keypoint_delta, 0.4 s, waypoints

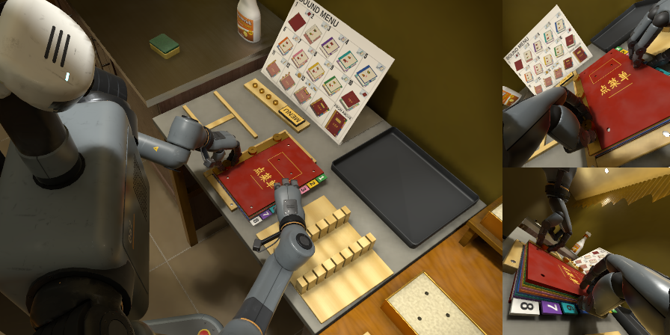R 73 1000 672, -1 77 64, -2 -64 77, 12, tips 17 32 123, 25 61 125, 6 61 124, -14 61 121. L -77 991 778, -1 100 0, -76 -1 -65, 17, tips 17 -30 123, 25 -63 124, 6 -63 124, -13 -41 63. Base. Camera 1042, -1 79 61, 100 1 0

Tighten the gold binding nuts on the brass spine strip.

R500500501500498504500504497t501502500i500501500m500499500r500499500 L500502502512501510489500490t505465484i499517494m500517492r500500496 B500500500
